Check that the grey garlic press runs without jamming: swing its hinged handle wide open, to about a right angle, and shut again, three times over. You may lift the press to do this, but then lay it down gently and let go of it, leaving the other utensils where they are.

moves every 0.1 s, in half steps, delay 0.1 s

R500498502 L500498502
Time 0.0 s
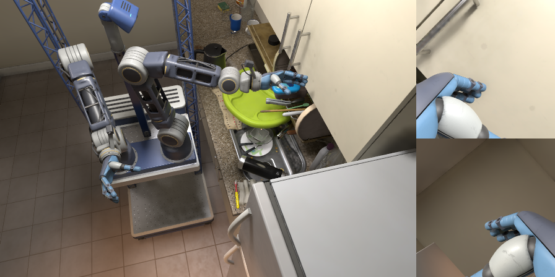C557 R438685332586485452450488414081t513490603i518589604m503590605r489590602e377676446 L565670408573485433432485429080t513510603i518411604m503411605r489410602e434671433

Lm500501500
Li498500500m500516499r500509501
Li496500500m500537488r500536496
Li496500500m501547468r502554473
Li497500500m502536463r502545457
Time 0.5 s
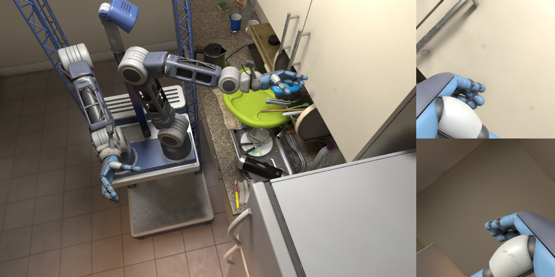C557 R438685332586485452450488414081t513490603i518589604m503590605r489590602e377676446 L565670408573485433432485429073t513510603i515411604m503438600r489433602e434671433

Lm501516472r502522462
Lm501504488r501504480
Lm500502494r500501493
Lm500501496r500499496
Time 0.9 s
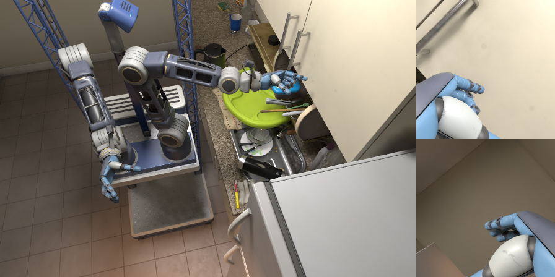C557 R438685332586485452450488414081t513490603i518589604m503590605r489590602e377676446 L565670408573485433432485429061t513510603i513411604m505463566r492467560e434671433

Rm500499500 Lm500500497r500499497
Ri498500500m500484499r500491501 Lr500499498
Ri496500500m500463488r500464495
Ri496500500m501453468r502446473
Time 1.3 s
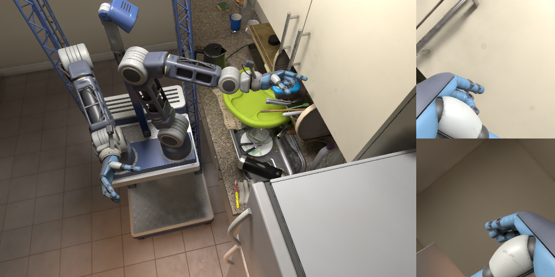C557 R438685332586485452450488414081t513490603i517589604m503580605r489584603e377676446 L565670408573485433432485429061t513511603i513411604m505463562r492466556e434671433

Ri497500500m502464463r502456456
Rm501483472r502479460
Rm501496488
Rm500498494
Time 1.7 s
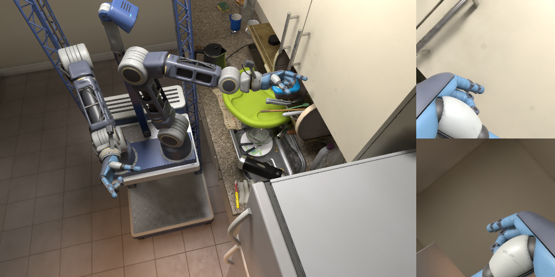C557 R438685332586485452450488414061t513490603i513589604m505537567r491533560e377676446 L565670408573485433432485429061t513511603i513411604m505463562r492466556e434671433

Rt500501500i500499500m500500496r500501497 Lt500499500i500501500
R498500502500498500500t500512501i500489501m500500497 L493498508504498498500t500488501i500511501
R496502500500494502500t500514501i500486501 L485496515510496495500t500488501i500514501
R496502496498490502500t500514501i500485501 L474494524517494491500t500486501i500515501
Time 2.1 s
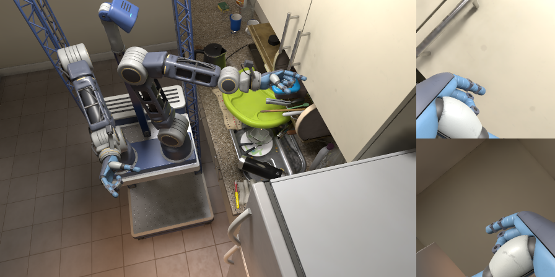C557 R438685332587485453451488414051t513496604i513582605m505537563r491534556e377676446 L564670409573486434432488428051t513504604i513418605m505463562r492466556e433671433

R496502494498488502500t500512500i500487500 L466492532525490490500t500488500i500513500
R496504494500488504500t500513500i500487500 L462490535529488488500t500487500i500512500
R496504494498486504500t500505500i500495500 L459492537529490488500t500497500i500502500
R495506492498482504500t501513499i501489499m500500499r500500499 L459492537531490488500t501486499i501512499m500500499r500500498
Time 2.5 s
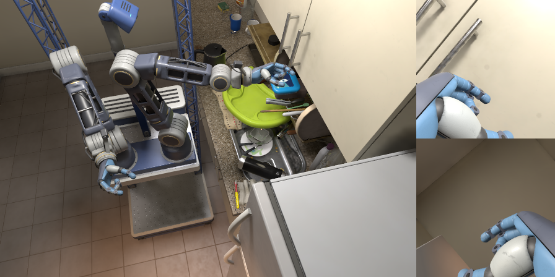C557 R437686330591487461459486410027t513512605i513565605m505537563r491534555e372675442 L557668415577492437437507422028t513489605i513434605m505463562r492466556e426674432

R495506490498480506500t500502500i500496500m501500500r500499500 L457490537531488486500t500497500i500503500m501500500r500500499
R495506490498480506500t500503500m501500500 L457490539531488486500t500497500m500500501
R495506490500480506500t500506499i500494499m500499500 L459490539531488486500t500492498i500508498m500500499
R495506490500482506500t501521495i502479494m500500498r500500498 L467490540531488486500t499500500i499499500m499500500r500500501
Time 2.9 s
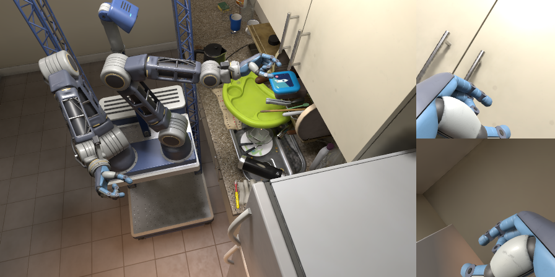C557 R437688328596490475474483405020t513516605i513560605m506537562r491533555e367674434 L548667424582499443446532422020t513484605i513438605m505463563r492466555e416677433

R497506490498482506500t500506499i500494499m499500500r500501500 L477492543529488488500
R497506492498480506500t499495501i499508502 L485492547529488488500m500500501
R495506492498480504500r500500501 L491494549531490486500t500502500e500500504
R495506490498480504500 L495494550531490486500e506496494
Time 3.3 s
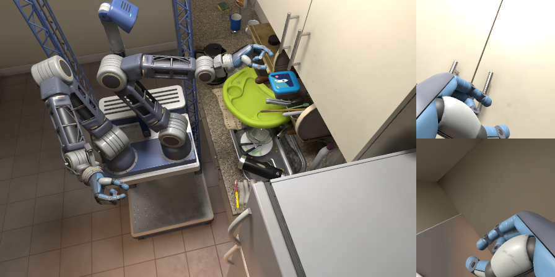C557 R436690326599494490489481402010t513523604i513555605m505536562r491534555e363674427 L543665433587503451457555428020t512483604i513438605m505463562r492466556e412680434

R497506490498480506500 L497494550531488486500e510494495
R497506490498482506500 L496494552531488486500e512492495
R497506490498482506500 L496494552529488486500e514492495
R497506490500480506500 L497494550529488486500e519490491
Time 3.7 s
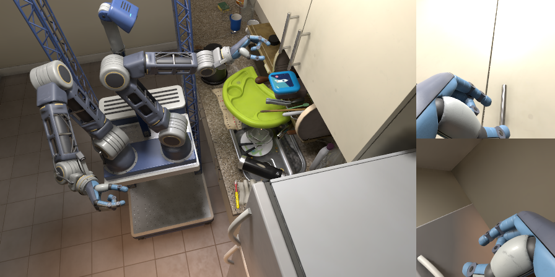C557 R435692324600498504504480402018t512519604i513560606m505536562r491534555e365672420 L542664444591504459470575441021t512484604i512438605m505463563r492466556e414679433

R497506490500480506500 L497494550531488488500e523488490
R497506490498480504500 L495494550531488488500
R497506492498480504500 L494494552531488486500
R499504492498482504500 L495494550531488486500
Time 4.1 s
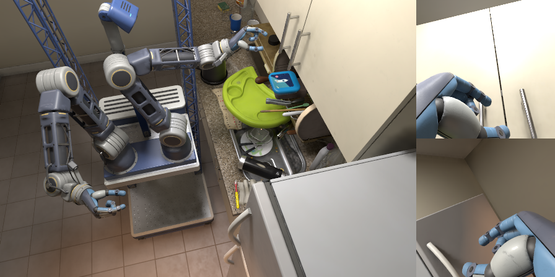C557 R434694321598502520520479404018t512518604i513560606m505536562r491534555e374670412 L542663455595504469483589458021t512484604i512438605m505463563r492466556e418677432

R499504492498484504500 L497496550529488486500
R497504492498486504500 L497494550529488486500
R496504494500486504500 L497494550529490488500
R498502494500488504500 L495496546527490488500
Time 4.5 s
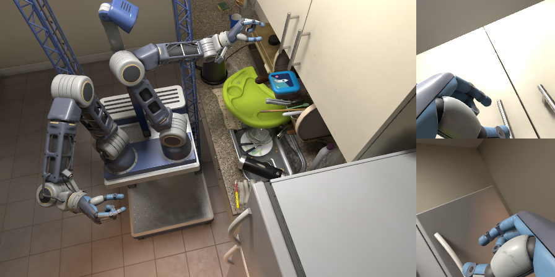C557 R433695320595506531532479408018t512518604i513560606m505536562r491534555e389669403 L541662466597500478495598479021t512484604i512438605m505463563r492466556e425674433

R498502496498488502500 L495498538525490490500
R498502498498490502500 L498496532521492491500e538490497
R498502498500492502500 L498498526515494493500
R500500500 L497498518508496495500
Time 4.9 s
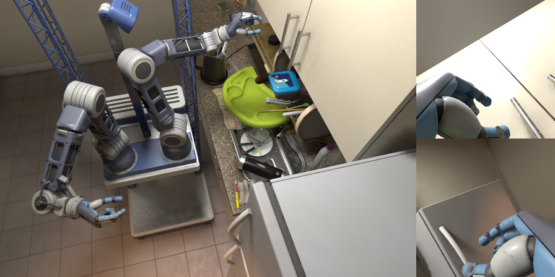C557 R433696319592508539540479411018t512518604i513560606m505536562r491534555e400670396 L540661473599497484503600497021t512484604i512438605m505463563r492466556e434671434

R500500500
hold
hold
L500500504
hold
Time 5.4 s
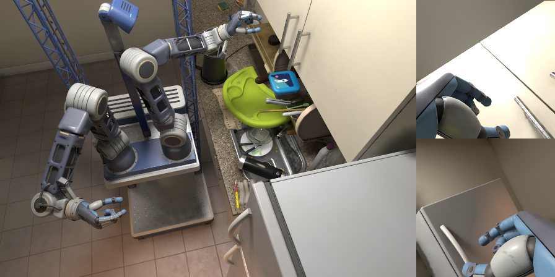C557 R433696318591508540541479411018t512518604i513560606m505536562r491534555e402671394 L540661475599495485505600499021t512484604i512438605m505463563r492466556e436671434

R498498504
R498496506
hold
hold
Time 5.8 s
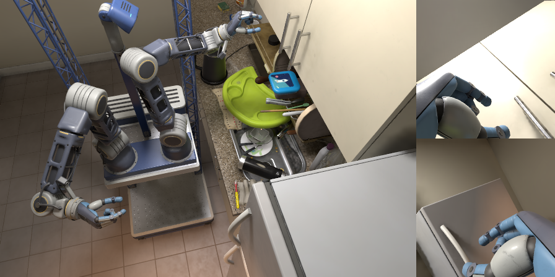C557 R433696318591508540541479411018t512518604i513560606m505536562r491534555e401671394 L540661475599495485505600499021t512484604i512438605m505463563r492466556e436671434

hold
R500500502 L500500502
R500504502 L500506502
R500512502e506514498 L500512502e500514500
R500520502e504524500 L500520504e500524500
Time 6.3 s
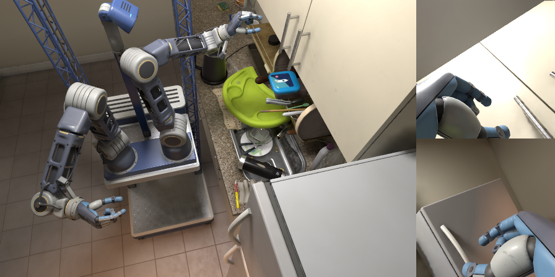C557 R433696319591508540541479411018t512518604i513560606m505536562r491534555e401671394 L540661475599495485505600499021t512484604i512438605m505463563r492466556e437671434

R500524502e500530502 L498526504e498530500
R498528504e498532500 L498530502e500534500
R500536504e500538500 L500536502e500538500
R500542502e502542498 L500542502e502540500
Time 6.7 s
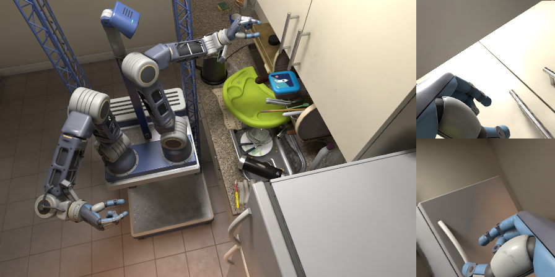C557 R433702319591508540541479411018t512518604i513560606m505536562r491534555e402677394 L540667475599495485505600499021t512484604i512438605m505463563r492466556e436677434

R500548502e504542494 L500548504e502540500
R498548502e504542494 L500548504e502540500
R498544502e502542496 L500546502e502540500
R500538502e500540500 L498540502e500540500
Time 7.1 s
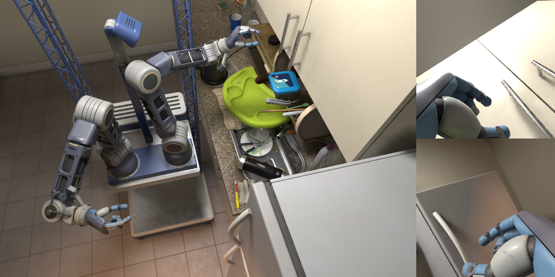C557 R433713319591508540541479411018t512518604i513560606m505536562r491534555e403686393 L540678475599495485505600499021t512484604i512438605m505463563r492466556e437686434

R500536504e500540500 L498536502e500540500
R500538504e500540500 L500538502e500540500
R500540502e500540500 L500540504e500540500
R500536502e498540500 L500538504e500540500
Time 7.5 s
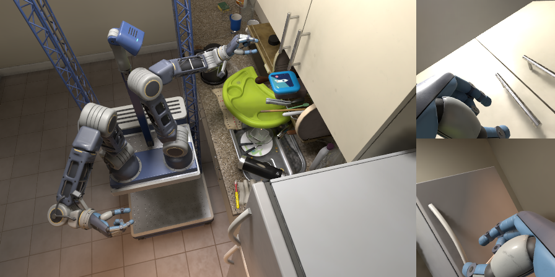C557 R433722319591508540541479411018t512518604i513560606m505536562r491534555e403695393 L540687475599495485505600499021t512484604i512438605m505463563r492466556e437695434

R500538502e500540500 L498538502e500540500
R500538502e500540500 L498538502e498540500
R500536502e498540500 L500536502e498540500
R500538502e500540500 L500540502e500540500
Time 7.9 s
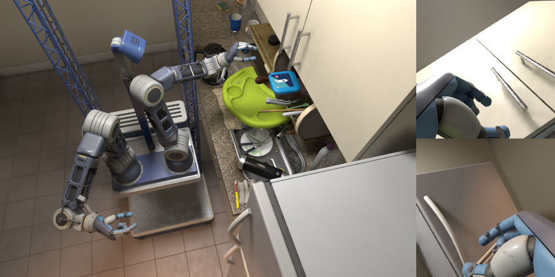C557 R433731319591508540541479411018t512518604i513560606m505536562r491534555e403704393 L540696475599495485505600499021t512484604i512438605m505463563r492466556e437703434

R498538502e500540500 L500540502e500540500
R498538502e500540500 L500538504e500540500
R500536504e498540500 L500538504e500540500
R500536504e498540502 L500538502e500540500
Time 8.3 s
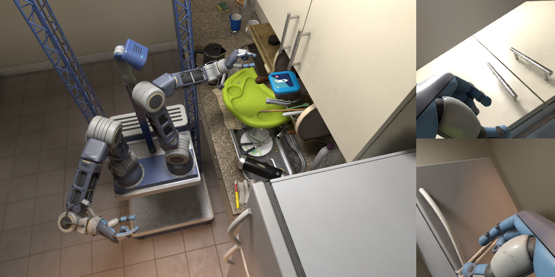C557 R433740318591508540541479411018t512518604i513560606m505536562r491534555e403713393 L540704475599495485505600499021t512484604i512438605m505463563r492466556e437712434

R500540502e500540498 L498540502e500540500
R500540502e502540498 L498540502e500540500
R500538502e500540498 L500540502e500540500
R500538502e498540500 L500538502e500540500
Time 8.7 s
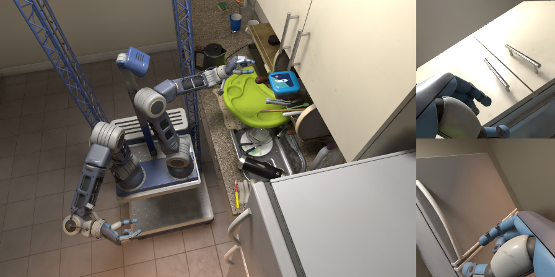C557 R433748319591508540541479411018t512518604i513560606m505536562r491534555e403722393 L540713475599495485505600499021t512484604i512438605m505463563r492466556e437721434

R498536502e498540500 L500538504e500540500
R498540502e500540498 L500540504e500540500
R500538502e500540500 L500540502e500540500
R500536502e500540502 L498536502e498540500
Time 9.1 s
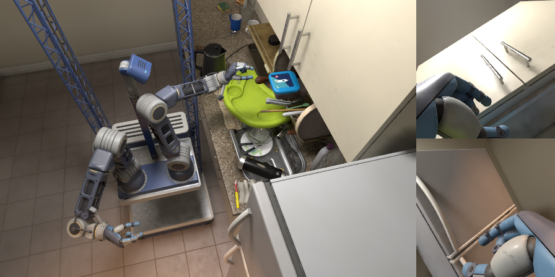C557 R433757319591508540541479411018t512518604i513560606m505536562r491534555e403731393 L540722475599495485505600499021t512484604i512438605m505463563r492466556e437730434

R500538502e500540500 L498538502e498540500
R500540502e500540498 L500542502e500540500
R500538502e500540500 L500538502e500540500
R500536502e500540500 L500536502e500540500
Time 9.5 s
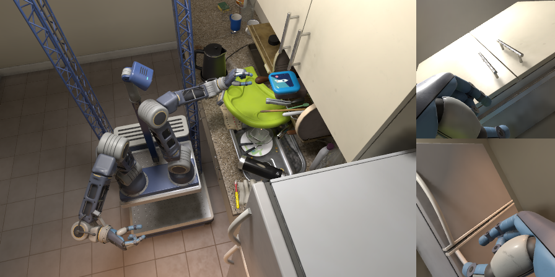C557 R433766319591508540541479411018t512518604i513560606m505536562r491534555e403739393 L540731475599495485505600499021t512484604i512438605m505463563r492466556e437739434

R500536502e500540500 L500538502e500540500
R500538502e500540500 L500540502e500540500
R498540502e500540500 L498540502e500540500
R498540502e500540500 L498540502e500540500
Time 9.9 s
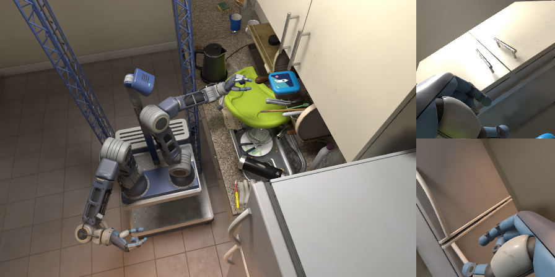C557 R433775319591508540541479411018t512518604i513560606m505536562r491534555e403748393 L540740475599495485505600499021t512484604i512438605m505463563r492466556e437748434

R500538502e500540500 L500538502e500540500
R500538502e500540500 L500540502e502540500
R500538502e500540500 L500540502e500540500
R500536502e498540502 L500538504e500540500
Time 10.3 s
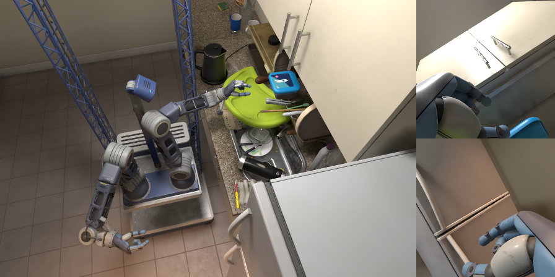C557 R433784319591508540541479411018t512518604i513560606m505536562r491534555e403757393 L540749475599495485505600499021t512484604i512438605m505463563r492466556e437757434

R500532502e496540504 L500532504e498542500
R500528502e494540506 L500528502e496542500
R500522502e496530504 L498522502e496532500
R498514502e498518502 L498514502e500518500
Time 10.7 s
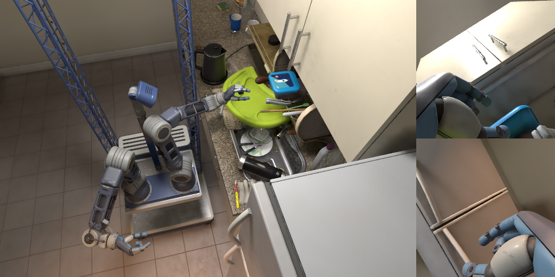C557 R433791319591508540541479411018t512518604i513560606m505536562r491534555e402766394 L540756475599495485505600499021t512484604i512438605m505463563r492466556e437766434

R498506502e500508498 L500508502e502506500
hold
R500500502
hold
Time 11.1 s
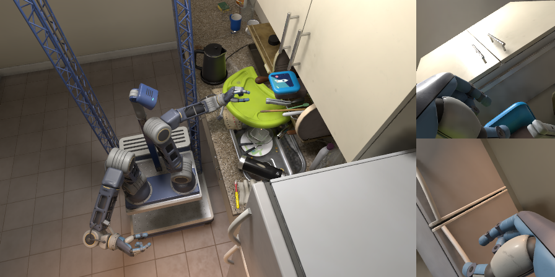C557 R433793319591508540541479411018t512518604i513560606m505536562r491534555e402768394 L540758475599495485505600499021t512484604i512438605m505463563r492466556e436768434

hold
L516504499500502502500
L532506498
L544508497500502500500
L552508496500502500500
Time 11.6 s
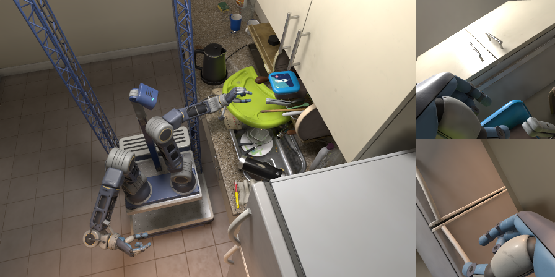C557 R433793319591508540541479411018t512518604i513560606m505536562r491534555e402768394 L544759474599496484504600499021t512484604i512438605m505463563r492466556e440768434

L550508495
L540508497500502500500
L524504498
L508500501
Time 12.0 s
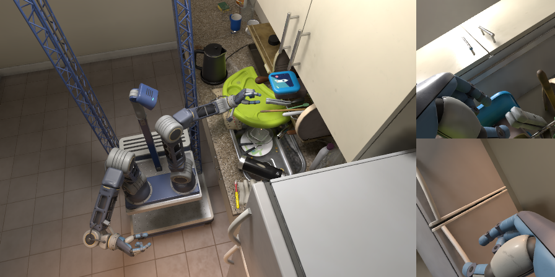C557 R433794319591508540541479411018t512518604i513560606m505536562r491534555e402768394 L554761473598496482504600499021t512484604i512438605m505463563r492466556e451766434

hold
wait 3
L498500504
hold
hold
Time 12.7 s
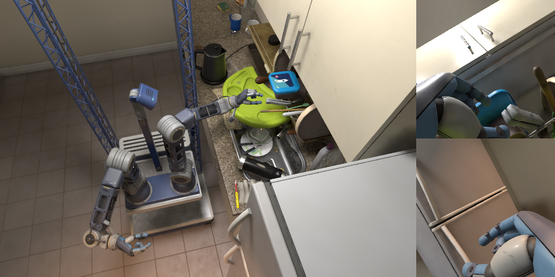C557 R433794319591508540541479411018t512518604i513560606m505536562r491534555e402768394 L555761473598496482504600499021t512484604i512438605m505463563r492466556e452766434

hold
L514500499
L530500494
L535500492
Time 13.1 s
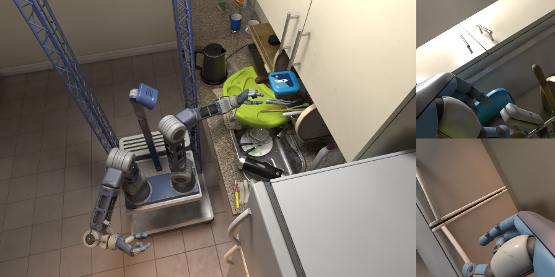C557 R433794319591508540541479411018t512518604i513560606m505536562r491534555e402768394 L557761473598496482504600499021t512484604i512438605m505463563r492466556e453766434

L528500494
L516500497
L506500500
hold
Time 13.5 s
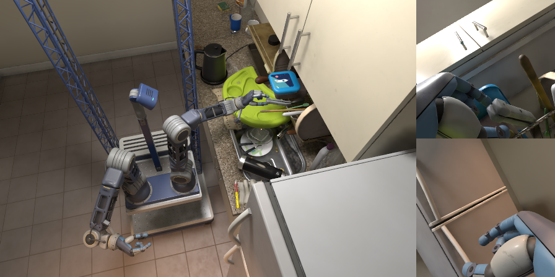C557 R433794319591508540541479411018t512518604i513560606m505536562r491534555e402768394 L562761471598496482504600499021t512484604i512438605m505463563r492466556e458766434

hold
L498498502t500495500i500505500
L498498500
Lt500495500i500505500
Lt500496500i500505500
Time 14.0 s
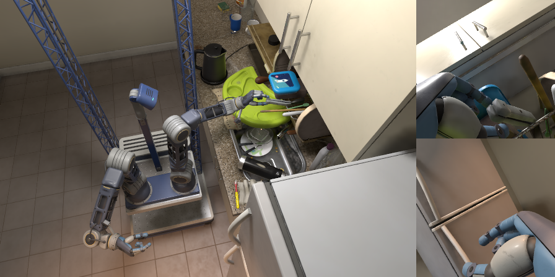C557 R433794319591508540541479411018t512518604i513560606m505536562r491534555e402768394 L562761471598496482504600499016t513481604i513441605m505463563r492466556e458766434

Lt500497500i500505500
Lt500497500i500505500
Lt500496500i500505500
Lt500501500i500501500
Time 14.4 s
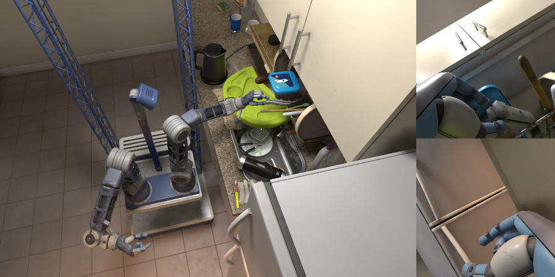C557 R433794319591508540541479411018t512518604i513560606m505536562r491534555e402768394 L562761471598496482504600499010t513477604i513446605m505463563r492466556e458766434

Lt501492498i502510497m500500499r500500499
Lt502482494i504519493m500500497r500500497
Lt503475490i505524489
Lm500500497
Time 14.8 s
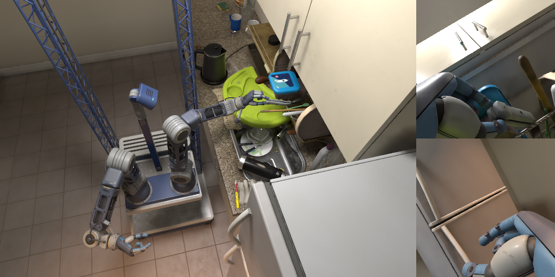C557 R433794319591508540541479411018t512518604i513560606m505536562r491534555e402768394 L562761471598496482504600499008t513476604i514448605m505463562r492466555e458766434

Lt502476490i503524489m500500497r500500498
Lt502476491r500500498
Lm500500497r500500498
hold
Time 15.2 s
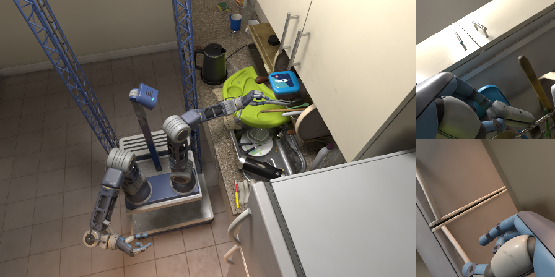C557 R433794319591508540541479411018t512518604i513560606m505536562r491534555e402768394 L562761471598496482504600499007t513475604i513448605m505463558r492466552e458766434

Lm500500497r500500498
hold
Lt502481494i502518493
Lt501494498i501506498m500500501r500500501
L500498502t500501500i501499500
